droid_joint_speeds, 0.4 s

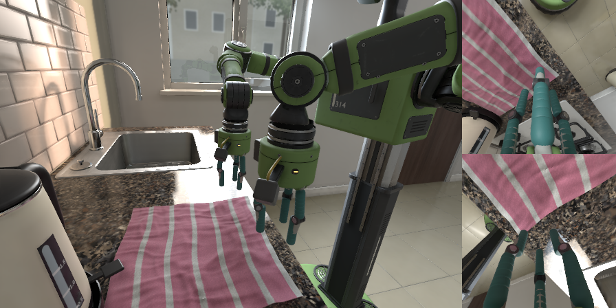R joints 102 22 -115 94 -80 70 -6, 481 -68 963, 1 -1 -100, 97 -26 1, 43. L joints 113 31 -126 86 -67 70 107, 530 182 1012, 0 0 -100, -89 46 0, 46. Torso joints 778. Camera 750 408 1251, -45 -82 -36, -88 47 4

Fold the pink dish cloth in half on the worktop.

[-0.04, -0.21, 0.04, -0.11, 0.02, 0.01, 0.10, 0.60, -0.26, 0.08, 0.06, -0.17, -0.18, -0.07, 0.25, 0.60, 0.005]
